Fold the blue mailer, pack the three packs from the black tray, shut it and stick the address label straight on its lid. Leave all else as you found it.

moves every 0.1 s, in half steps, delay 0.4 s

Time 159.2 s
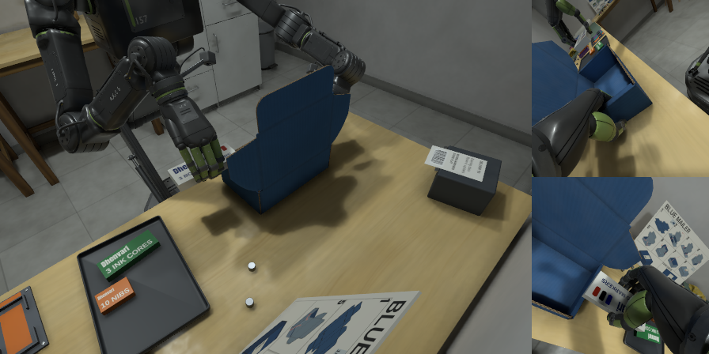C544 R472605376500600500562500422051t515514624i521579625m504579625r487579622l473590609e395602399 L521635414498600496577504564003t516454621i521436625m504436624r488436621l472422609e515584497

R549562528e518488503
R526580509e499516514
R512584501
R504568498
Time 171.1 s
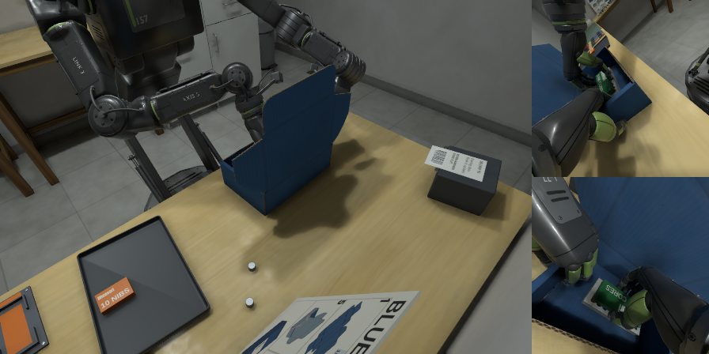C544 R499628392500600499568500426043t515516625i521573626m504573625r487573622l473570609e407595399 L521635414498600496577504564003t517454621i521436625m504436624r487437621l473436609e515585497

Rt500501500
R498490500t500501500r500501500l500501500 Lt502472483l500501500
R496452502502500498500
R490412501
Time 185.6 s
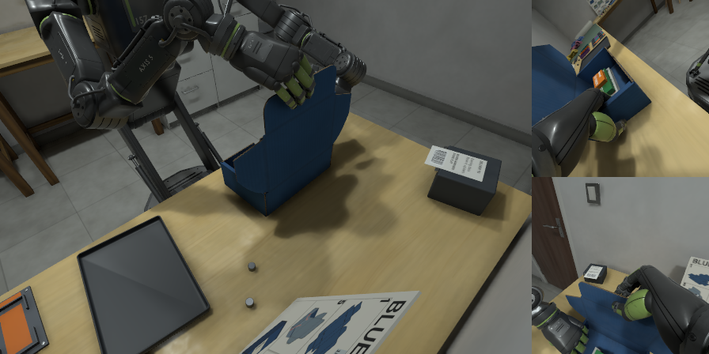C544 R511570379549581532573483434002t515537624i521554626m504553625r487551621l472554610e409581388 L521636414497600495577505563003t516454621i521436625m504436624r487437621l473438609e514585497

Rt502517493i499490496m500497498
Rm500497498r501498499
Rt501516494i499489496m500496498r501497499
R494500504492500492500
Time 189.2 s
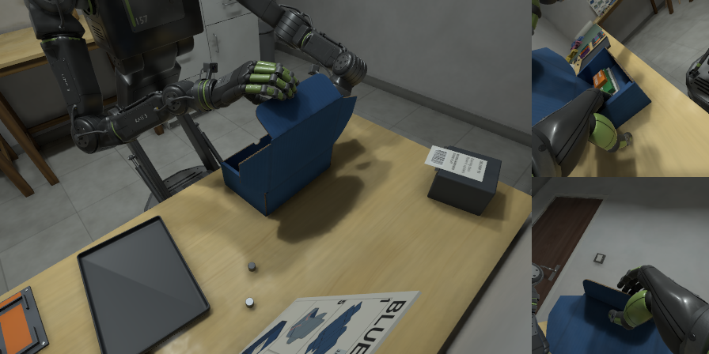C544 R504578387591540488535410473043t515518624i521577625m504575625r488576621l473578609e384612410 L521635414497600495577505564041t515481624i521424625m504425625r488425622l473423609e514585497

R440468503502488548500e454408380 L498410508494504498500
R430474496495482556500 L503412514488508495500
R425488488485472559500 L511430523480514493500
R423500482477462557500 L519448529472520491500
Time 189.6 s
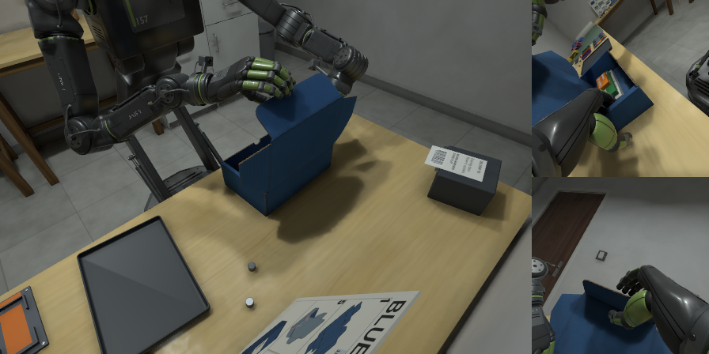C544 R500575387585552491548417473042t515518625i521575625m504575625r488576621l472578609e380607401 L521627414497600495577505563041t515481624i521425625m504425625r488425622l473423609e516583498

R421506476473456555500e445376441 L524456531469526488500
R423508474469452551500e468414468 L526460531467528488500
R440514467462446534500 L529464525465528488500
R458520458457438516500 L531466516463528486500
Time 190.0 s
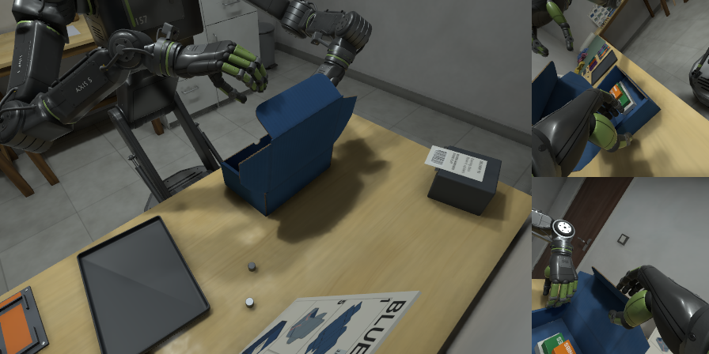C544 R483574385557582497582443493042t515518625i521575625m504575625r488576621l472578609e367579377 L524612418501598481584509554041t515481624i521425625m504425625r488425622l473423609e520580505

R476526453456436496500 L530470506465526486500
R491526449457438482500 L530472500469524488500
R499528448459438474500 L528476495471524488500
R503528448459438470500 L526476491471524488500
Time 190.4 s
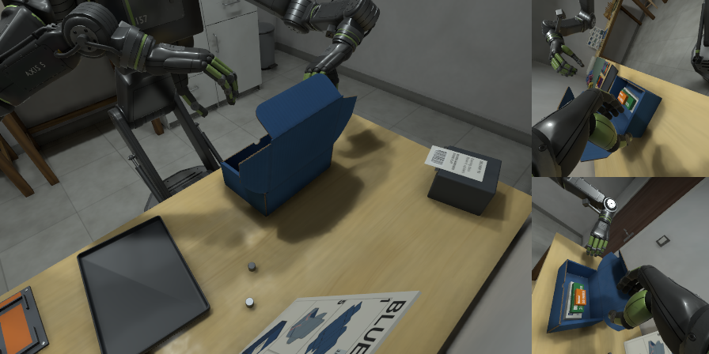C544 R469579377536592489587470539042t515518625i521575625m504575625r488576621l472578609e361566372 L530604422504589455594512532041t515481624i521425625m504425625r488425622l473423609e522579512

R505528448460440468500 L526478491471524488500
R507528448460440468500 L528478493469524488500
R507528448460440468500 L528478493471522488500
R507528448461440470500 L528478493473520489500
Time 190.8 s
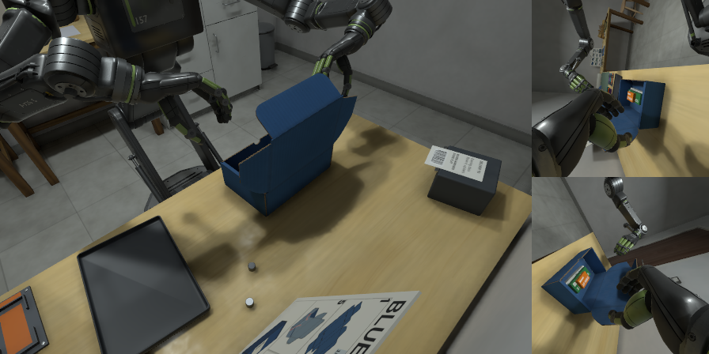C544 R469584365558580484554477581042t515518625i521575625m504575625r488576621l472578609e363572374 L536598420501576435599509512041t515481624i521425625m504425625r488425622l473423609e522578511

R504516466475462481500 L516484495480514493500
R503504490488486491500 L504494500
hold
hold
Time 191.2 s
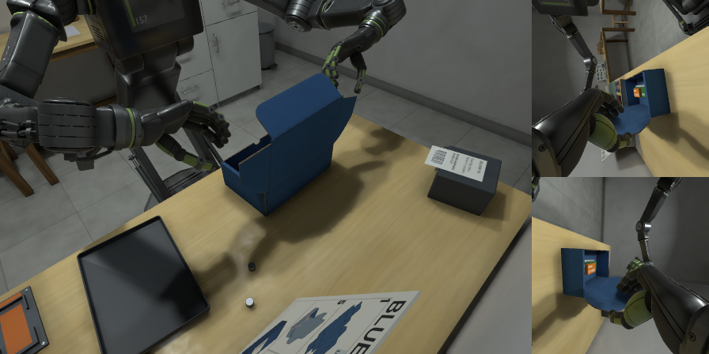C544 R471590353580560496509495599042t515518625i521575625m504575625r488576621l472578609e376574374 L543593417494560420600502494041t515481624i521425625m504425625r488425622l473423609e522575505

R498498500500502502500
hold
L500500500
R498498502
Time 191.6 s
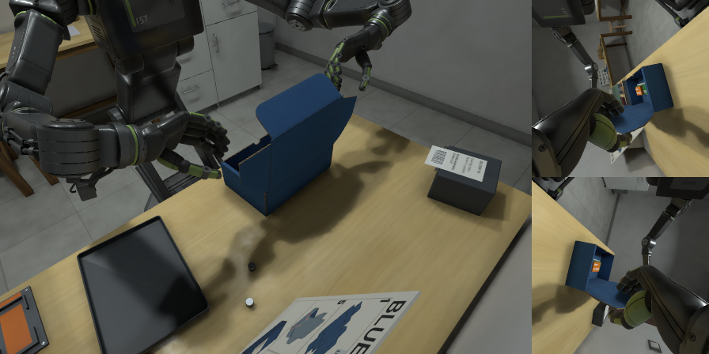C544 R472591352582556498502500600042t515518625i521575625m504575625r488576621l472578609e378574374 L543592417493557418600501491041t515481624i521425625m504425625r488425622l473423609e522575505

L500498502500500498500
hold
L498498502
hold
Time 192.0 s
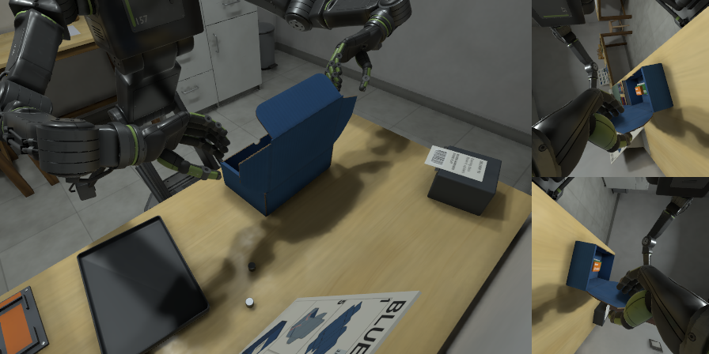C544 R472591352582557498503500600042t515518625i521575625m504575625r488576621l472578609e378573374 L544592417493557418600501491041t515481624i521425625m504425625r488425622l473423609e522575504

R506504504 L496502494
R522512507 L491510478
R536520510 L488518465
R540522510 L490522461502502500500
R540522508 L490522461
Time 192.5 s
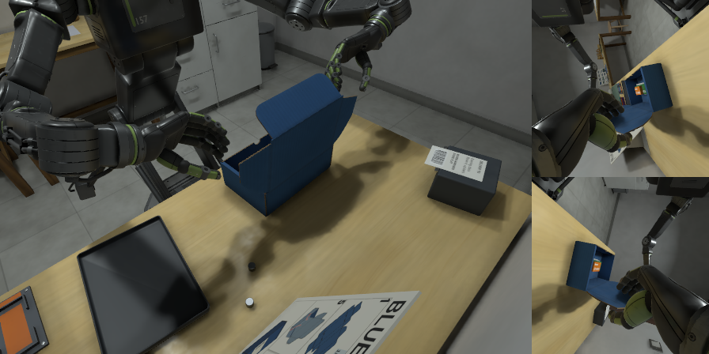C544 R472591352582557498503500600042t515518625i521575625m504575625r488576621l472578609e379574374 L544593417493557418600500491041t515481624i521425625m504425625r488425622l473423609e522574504

R540522508 L488522461
R532516508 L490516469
L495506486
hold
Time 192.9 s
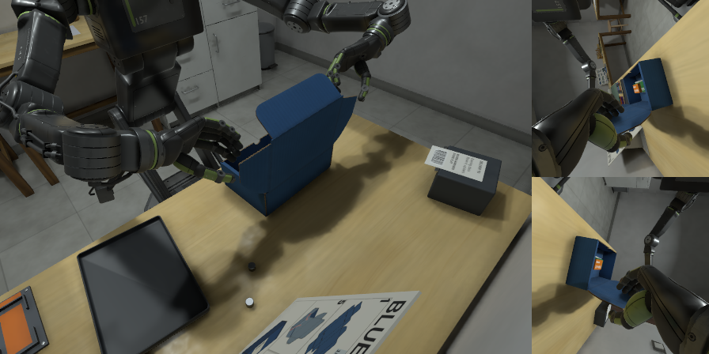C544 R479596353582557498503500600042t515518625i521575625m504575625r488576621l472578609e386575376 L542597409492558419600500491041t515481624i521425625m504425625r488425622l473423609e520573496

hold
R498498504
hold
L498498502
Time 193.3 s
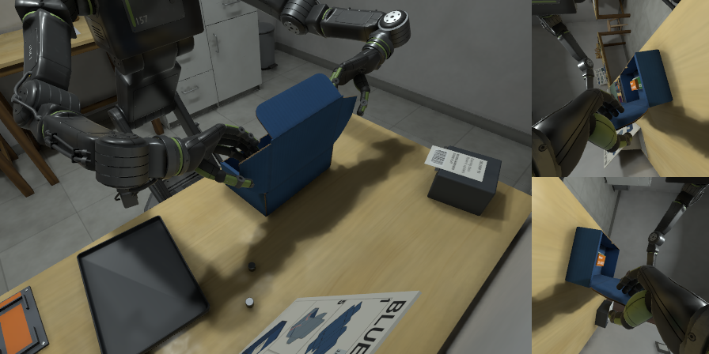C544 R485599354582557498503500600042t515518625i521575625m504575625r488576621l472578609e390575377 L541600404492558419600500491041t515481624i521425625m504425625r488425622l473423609e519572491

R500498504 L496496502
R500498504
hold
hold
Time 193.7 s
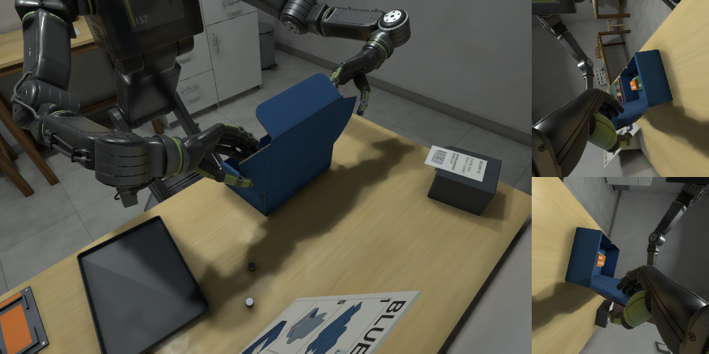C544 R485599354582557498503500600042t515518625i521575625m504575625r488576621l472578609e390575377 L541600404492558419600500491041t515481624i521425625m504425625r488425622l473423609e519572491

R498498500500502502500t500505500i500496500m500495500r500496500l500495500 L500498504498502500500t500495500i500504500m500505500r500505500l500506500
R496496498
Rt500505500i500496500m500495500r500496500l500495500 Li500504500r500506500
R498496502t500505500i500496500m500495500r500496500l500495500 Lt500496500i500504500m500505500r500506500l499505500
Rt500505500i500496500m500495500r500496500l500495500 Li500504500r500506500l499505500
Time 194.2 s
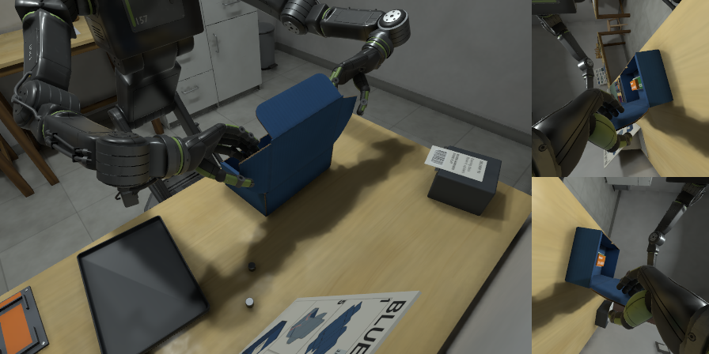C544 R485599354582558497504500600038t515520625i521574625m504573625r488574621l472576609e390575377 L541600404492557418599500490037t515479624i521426625m504427625r488427622l473425609e519572491

Ri500496500m500495500r500496500l500495500 Lt500496500i500504500m500505500r500506500l500505500
Rt500505500i500496500m500495500r500496500l500495500 Lt500496500i500504500m500505500r500506500l500505500
Rt500505500i500496500m500495500r500496500l500495500 Lt500496500i500504500m500505500r500506500l500505500
Rt500505500i500496500m500495500r500496500l500495500 Lt500496500i500504500m500505500r500500499l500504500
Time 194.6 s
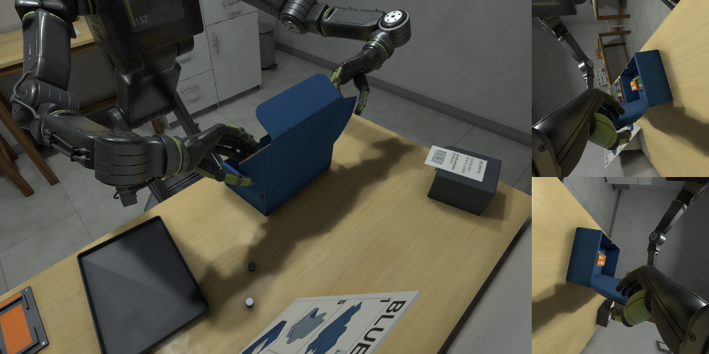C544 R485599354582558497504500600028t515525625i521569625m504567625r488570621l472570609e390575377 L541600404492557418599500490028t515475624i521431625m504432625r488433622l472431609e519572491

Rt500505500i500496500m500495500r500496500l501495500 Lt500499500i500504500m500505500l500505500
Rt500505500i500496500m500495500r500496500l501495500 Lt500501500i500504500m500505500l500505500
Rt500505500i500496500m500495500r500496500l500495500 Li500505500m499500500r500499500
Rt500505500i500496500m500495500r500496500l500495500 Li500505500m500499500l500505500
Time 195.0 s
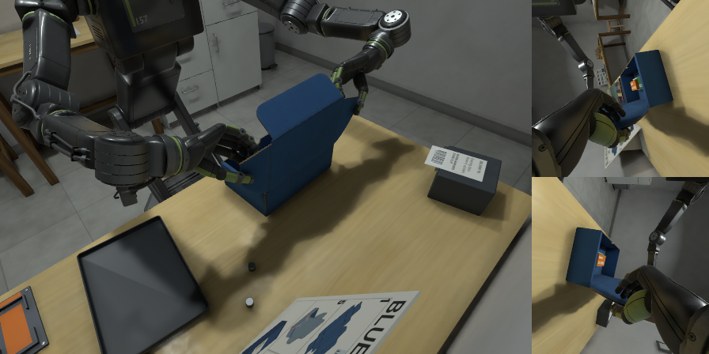C544 R485599354582558497504500600016t515531625i521564625m504561625r488564621l472563609e390575377 L541600404492557418599500490018t515471624i521436625m504439625r487438622l472437609e519572491

Rt500500499i500496500m500499500r500496500l500495500 L498496502i500505500l500505500
Ri500496500m500500499r500496500l500495500 Li500505500l500505500
Ri500495500r500496500 Li500505500
Ri500495500r500496500 Li500505500l501500500
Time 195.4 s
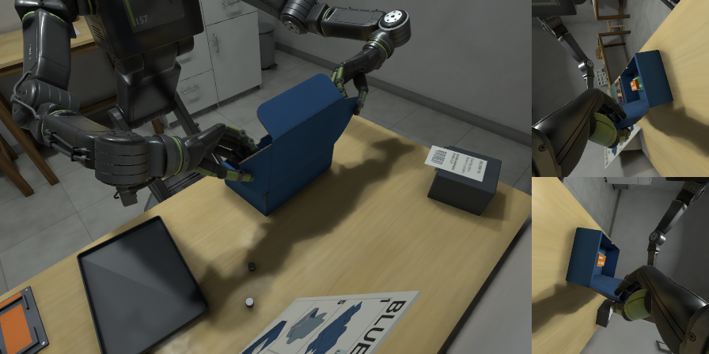C544 R485599354582558497504500600008t515536625i521559625m504557626r488560621l472557609e390575377 L541600404492557418599500490017t515472624i521442625m504439625r487436621l472443609e519572491

Rt500499500i500495500r499500500 Lt500495499i500501499m500502499
Rt500502500i500499500m500499500r500499500 L498498502t501488497i500503498m500503499
Rt501509498i500497498m500498499r500498499 Lt501482495i500506497m500505498r500501500
R498496502t502515495i500494496m500496498 Li499508496l500501500
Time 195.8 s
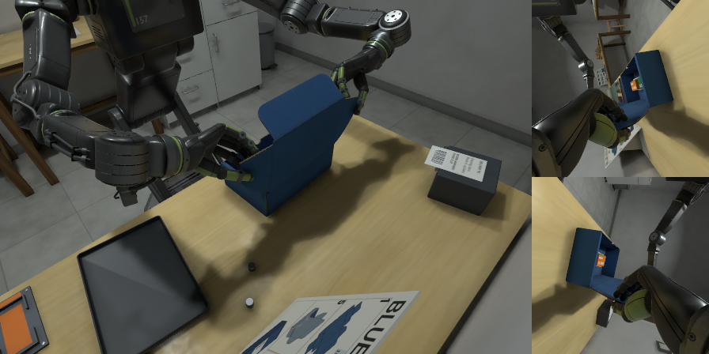C544 R485599354582558497504500600006t515534624i521554625m504557625r488556622l472553609e390575377 L541600404492557418599500490015t515473625i521447626m504439626r487436621l472446609e519572491

Rt502515494i500493496r500497499 Li499509496m500505498r500502500l500502499
R498496500i499492497m500496499l500499500 Li499510496
Rt501512496i499491497r500497499
Rr501496499 Lr500502500
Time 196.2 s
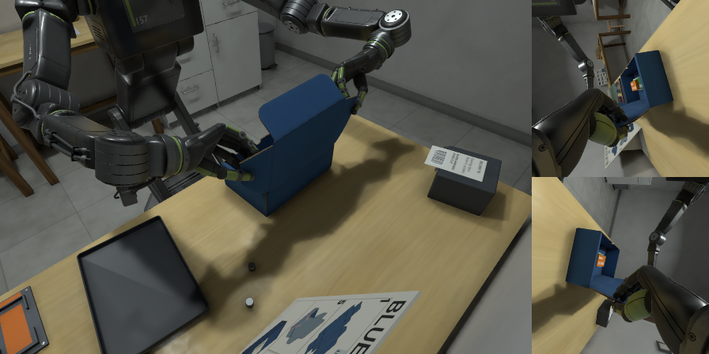C544 R485599354582558497504500600001t515538623i521553624m504556624r487556622l472553609e390575377 L541600404491557418599500490004t515464622i521447625m504441625r487437621l473445609e519572491

Rl501499500 Lm500504498
R494498506498504500500t501513496m501496499 L492498508500492500500
R489498513498508500500 L479500515500482500500e505544560
R487500521500512498500e458518498 L467500524500476498500r500502500
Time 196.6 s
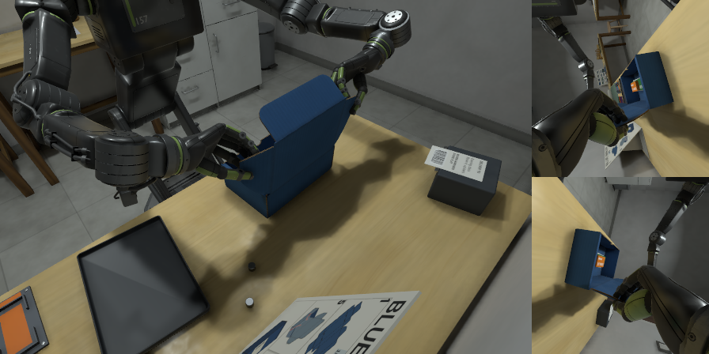C544 R485599354582558497504500600000t515538623i521552625m504555625r488555622l472553609e391574377 L541600404491557418599500489004t515464623i521448625m504442624r487439621l473447608e519572491

R487502527500518498500 L461502524498472500500
R490502530498522496500 L461502518494468500500t503489497m501502500
R495502528498528494500t501515494m500497498l500498499 L461502510492466500500r500502500
R500502530498532492500t501515495 L464502502492466500500i500506498
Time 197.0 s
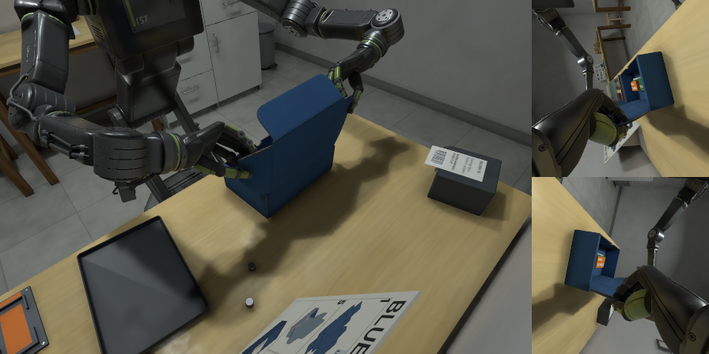C544 R483599357582557491510500599000t515538624i521551624m505554625r488555622l473553610e385577377 L537600407503557418600499503002t514464623i521450624m504444623r487441621l473446608e519579502

R502502532499534490500i499494498 L464504496490468499500i500507498m500501500
R508504532497534488500r500498499 L462504492488468497500t502488497r500502499l500499501
R514504533495532488500 L461504488486468495500t502487496m500501500
R520506535493530486500i500492497 L459506482484470493500m500501500
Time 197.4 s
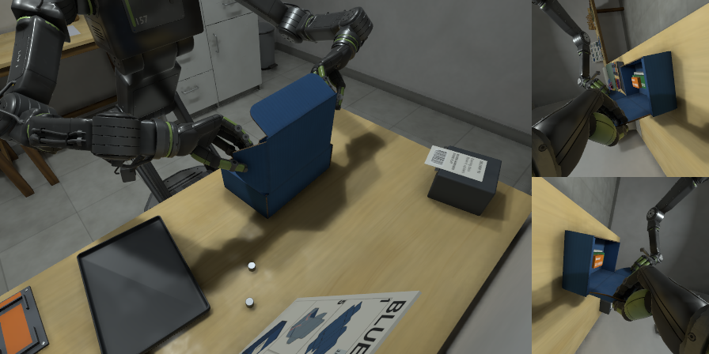C544 R483599362581554475528501596000t515538624i521551624m505553624r488554621l472552609e372583378 L531600408521554418597499525001t515464623i521451624m505446623r487442621l473447608e516589517

R524508537491528484500i500491496 L459508476482470493500t502486496i499507497m500502500l500501500
R516512535487522483500 L463510484481478489500
R498520530481508483500 L466518502481494483500t502487496i498508497
R485528527477496483500 L473528517481504479500i498510496
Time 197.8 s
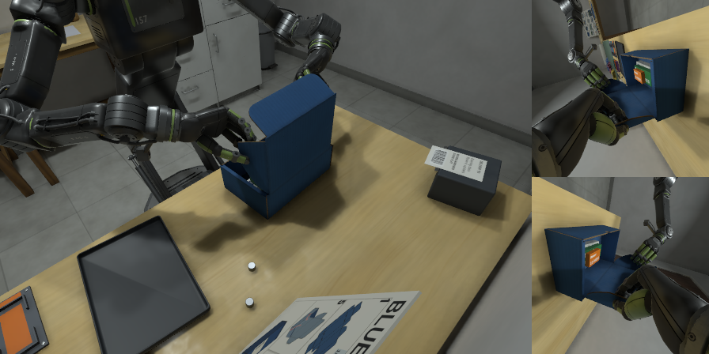C544 R485600369576543452553501585000t515539623i521553625m505553624r488552621l473551609e365587381 L524601406545543422587499549000t515464623i522451624m505447623r487444620l473446609e512596524

R481532523477490487500 L479532523483508477500t501489496
R483532519481488489500t501513495i499489495m500499500 L483532521487510481500
R487528513484490493500e481470483 L489526513491510488500
R490524507488492495500e489470481 L493522512494508492500
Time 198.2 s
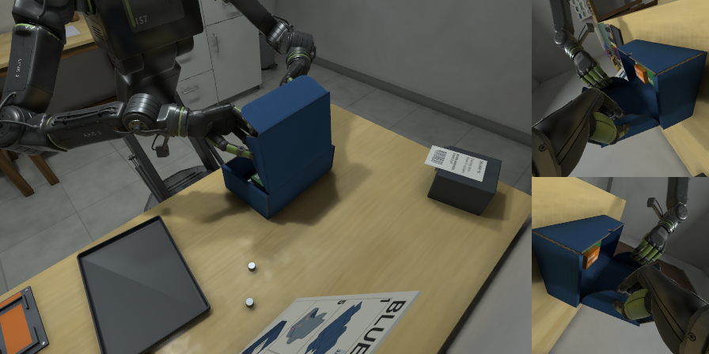C544 R485602373578527443558504581000t516539624i521553625m505552624r488552620l473551609e360593386 L519604406553528420584496554000t515463623i520449625m505448623r487444620l473447609e505602529

R492522508492492498500e493480488 L494522510496506492500e511486515
R492524506492492498500e494508508 L494524510496508492500
R490528507488490495500 L495530514495510490500
R486532507488488493500 L495532516493510490500
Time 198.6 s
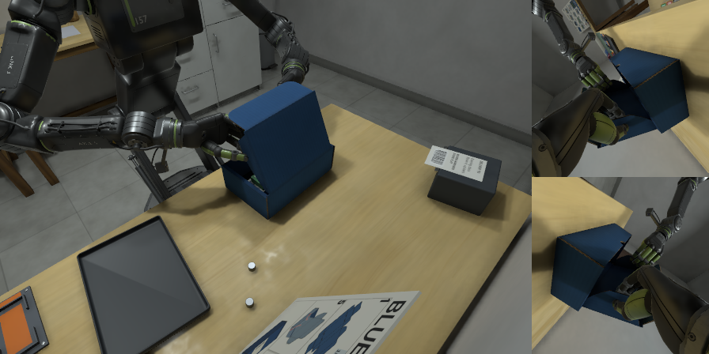C544 R482607376583515446553509584000t515539623i521554625m505552624r488552620l473551609e355588384 L516608409550515415586491550000t515463623i520449625m505448623r487444620l473447609e506600535

R490522505492492496500 L495522510496508494500
hold
hold
Rt501512496 L496502500500500500500
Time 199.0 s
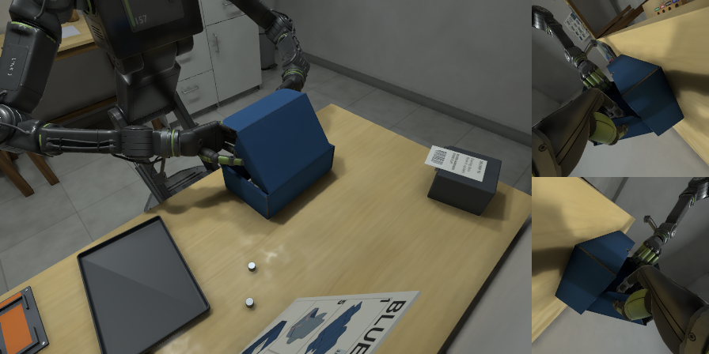C544 R479613377587507450549513586000t515539623i521554625m505552624r488552620l473551609e353596391 L515614412546507411588487545000t515463623i520449625m505448623r487444620l473447609e504601538

R500502504t501506498i500494498m499500500
Rt500499500i500501500m500501500
R500500504t500498500i500503500m500503500r500503500l500503500
R498500506t500496500i500505500m501505500r500505500l500505500
Rt500489500i500513500m500513501r500512500l499517500
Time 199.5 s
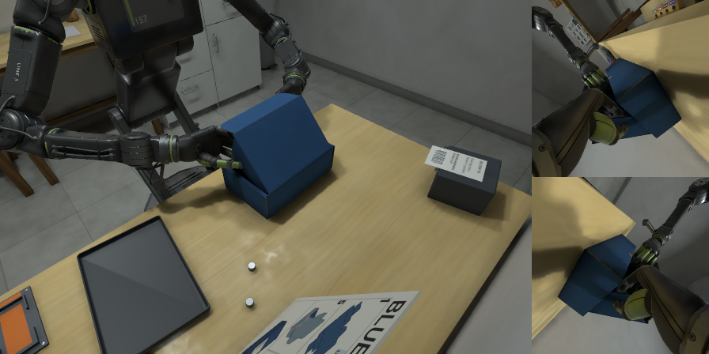C544 R479613377587506450549514586000t515539623i521554625m504552624r488552620l473551609e353598393 L515614412546506411589486544000t515463623i520449625m505448623r487444620l473447609e502602539

R494498506t500488500i500511500m500512501r500513501
R471496517t500489500e471504515
R445492527498500502500t500492500l501506500e445496519 Li499512495
R429484522496504508500t500501500e430454490
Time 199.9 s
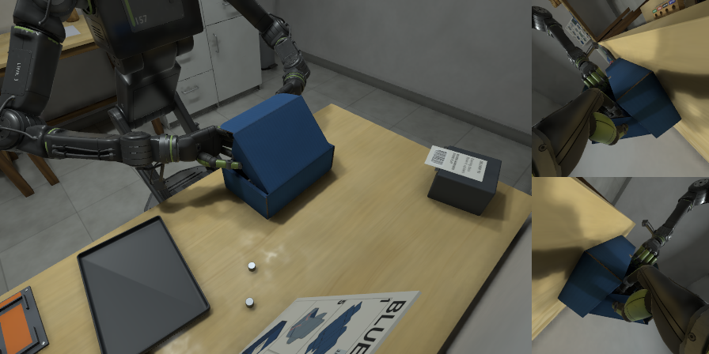C544 R478613378587507451548514587011t515532624i521560625m505558624r488557620l472557609e352598393 L515614412545506411589486544000t515463623i520449625m505448623r487444620l473447609e502603539

R431476509495508512500m500501500e434418463
R452476496495508514500t500505500e460428464
R479478487497506512500r499501500e483462481
R491480482497508512500e494492498 L500500502
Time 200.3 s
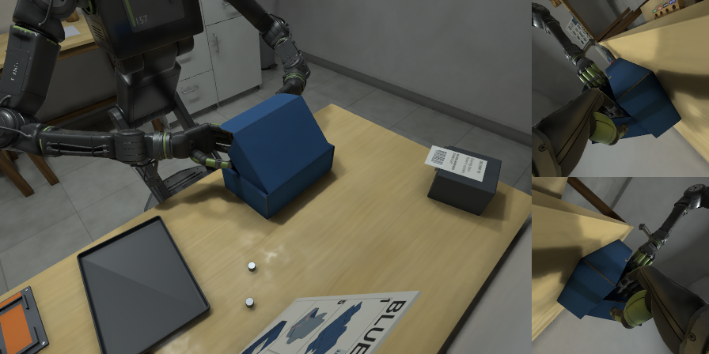C544 R471613382587508451548515586031t515521624i521567625m504566625r488567621l472569609e342594394 L515614412545506411589486544000t515463623i520449625m505448623r487444620l473447609e502603539

R491480480497508514500
R487482481497510514500
R487480481495508512500
R489480481495508512500
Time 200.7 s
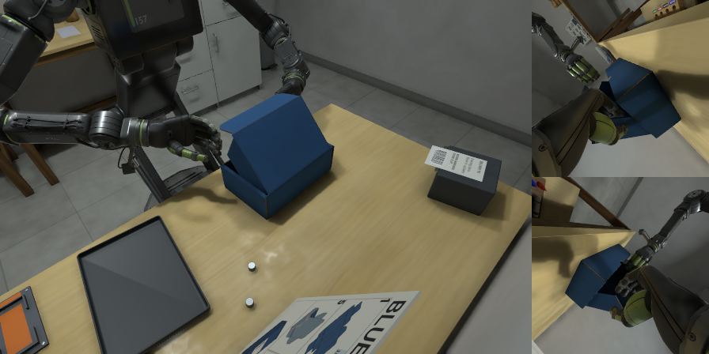C544 R462608380583514446550523583026t515526624i521568625m504567625r488567621l473570609e336584389 L515614412545506411589486544000t514463623i519449625m505448623r487444620l473447609e502603538

R493478480499510514500
R512468467511516527500 Lt503489497i500513495m500501500
R535454450524524541500
R553450445536530550500
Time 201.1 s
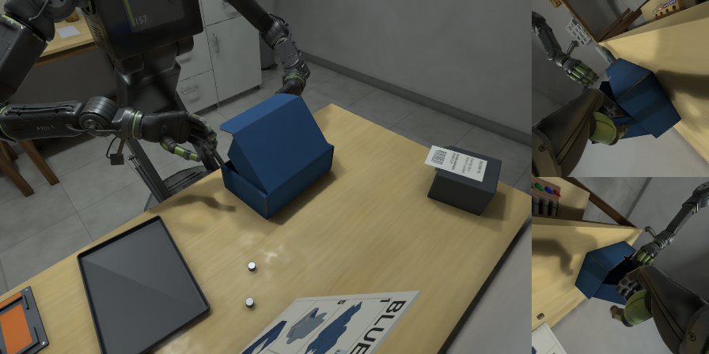C544 R459604375577521440553531579026t515526624i521568625m504567625r487568621l473570609e336585390 L515614412545507411589486544000t514463623i519449625m505448623r487444620l473447609e502603538

R565452449544532550500
R570456457546530546500
R570462463544526544500 Lt503487496i501514494m500501499
R575472484544524538500
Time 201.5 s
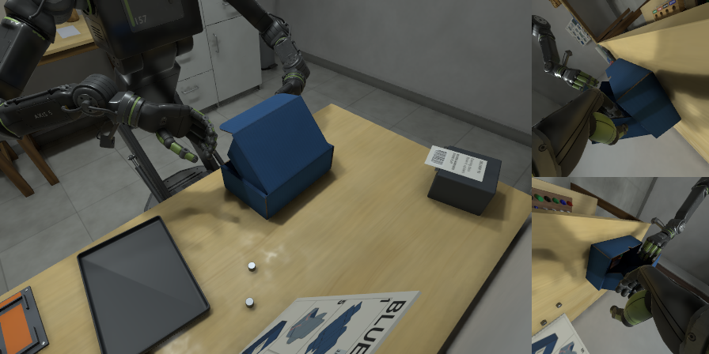C544 R465597365557549434557534575026t515526624i521568625m504567625r487568621l473570609e355584381 L515614412545507411589486544000t514463624i519450625m505449624r487444620l473447609e502603538

R586484510547524530500
R588500537543522520500
R581512556536518510500
R573518566532516504500 Li498512495m500501500
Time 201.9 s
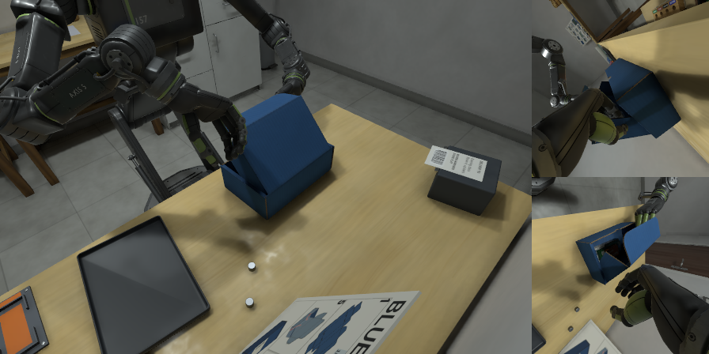C544 R479591357522583449562529573026t515526624i521568625m504567625r487568621l473570609e391572376 L515614412545507411589486544000t514463624i521450626m505449623r487444620l473447609e503602539

R567520565530516502500
R547522556524512499500 Li498514494
R522520541514508499500
R498522530508504498500
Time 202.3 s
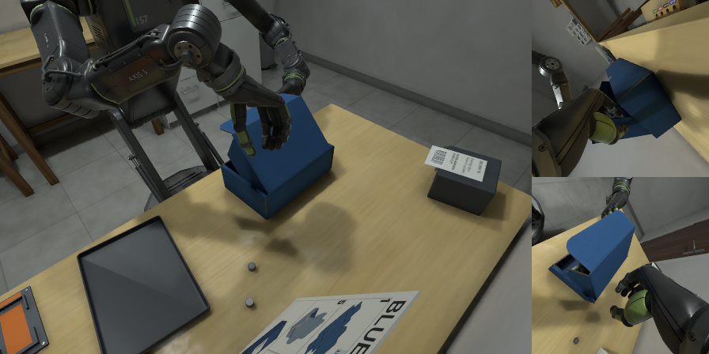C544 R497593369507596474570514570026t515526624i521568625m504567625r487568621l473570609e413566384 L515614412545506411589487544000t515463624i521449626m504449623r487444620l473447609e502602539

R483522525
R481516517
R490506507
hold
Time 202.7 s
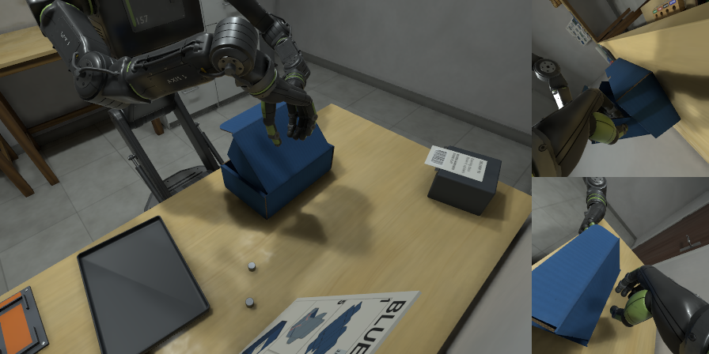C544 R504598380505599486574506567026t515526624i521568625m504567625r487568621l473570609e417570388 L515615413545507411589486544000t513463624i517449625m504449624r487444620l473447609e502602539

Lt505488496i503515493
hold
hold
hold
